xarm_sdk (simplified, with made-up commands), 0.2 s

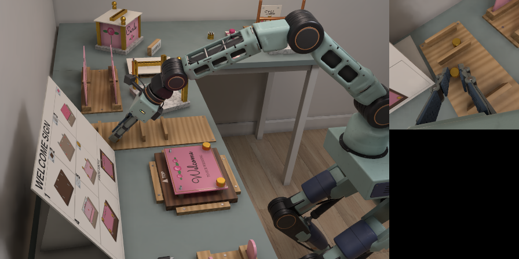R 793 -141 34, 57 -22 -79, -35 -94 1, 24. Base. Camera 823 893 761, -21 -80 -57, -97 21 6
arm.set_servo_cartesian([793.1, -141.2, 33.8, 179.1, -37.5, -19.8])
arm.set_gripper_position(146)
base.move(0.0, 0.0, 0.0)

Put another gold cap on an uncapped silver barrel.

arm.set_servo_cartesian([785.4, -136.5, 70.2, 179.1, -37.6, -19.6])
arm.set_gripper_position(75)
base.move(0.1, -0.1, 0.0)
